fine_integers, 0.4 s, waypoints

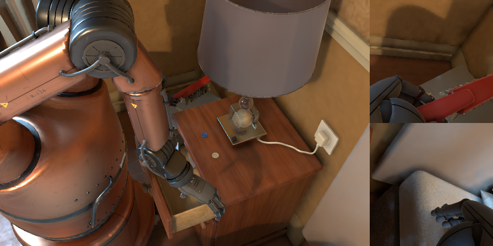R 428 27 732, 0 0 -100, 100 0 0, 81, tips 13 -10 103, 18 89 104, 3 90 105, -11 90 102. L 119 551 451, 71 48 -51, 70 -47 53, 5, tips 14 -28 103, 16 -52 105, 4 -40 103, -10 -42 102. Camera 552 -374 1550, -25 58 -77, 92 40 0
42808,2684,73158,22211,22206,-20,8060,1251,-1033,10330,1776,8897,10428,330,8962,10529,-1056,8989,10218,11858,55098,45092,21817,15939,15339,479,1359,-2822,10264,1584,-5160,10501,358,-3963,10296,-1018,-4228,10236

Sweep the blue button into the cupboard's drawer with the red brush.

42812,2667,73152,22211,22208,-11,8060,1251,-1032,10330,1776,8896,10428,329,8961,10529,-1056,8988,10219,10861,53912,53495,22962,11765,14773,0,1370,-4128,9849,1637,-3599,9926,370,-3803,10220,-1016,-4160,10228
